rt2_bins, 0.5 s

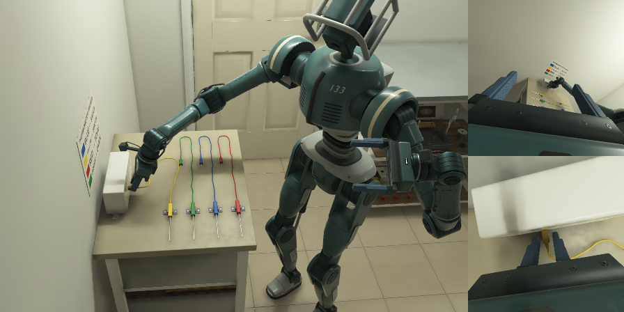R 644 -323 55, 37 -21 -91, -49 -87 0, 26. L 355 337 461, 72 -69 -7, -64 -69 34, 110. Base. Camera 1094 806 1144, -48 -61 -63, -80 60 3

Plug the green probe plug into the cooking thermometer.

0 86 120 150 127 129 197 195 128 128 128 128 128 128 0 128 128 128
